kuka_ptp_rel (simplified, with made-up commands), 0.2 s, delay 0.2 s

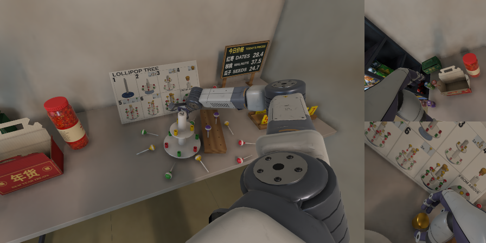R joints 56 75 -78 80 54 -39 52, 554 -579 36, 0 0 -100, 88 -47 0, 45, tips 15 17 124, 24 77 125, 6 77 126, -10 40 66, -21 39 60. L joints 117 18 -74 68 77 -98 47, 623 80 547, 0 0 -100, -100 0 0, 96, tips 15 12 123, 21 -106 124, 4 -106 125, -13 -107 122, -28 -104 102. Torso joints 694. Base. Head -48 42. Camera 106 -63 632, 50 -56 -67, -75 -66 0

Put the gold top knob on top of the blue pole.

R: PTP_REL {A1 -0.06, A2 0.01, A3 -0.01, A4 -0.03, A5 -0.02, A6 0.08, A7 0.02}
R: GRIP(42.3)
R: SET_thumb({thumb_x -0.3, thumb_y 3.2, thumb_z 0.0})
R: SET_index({index_x 0.0, index_y -2.8, index_z 0.0})
R: SET_middle({middle_x 0.0, middle_y -3.8, middle_z 0.0})
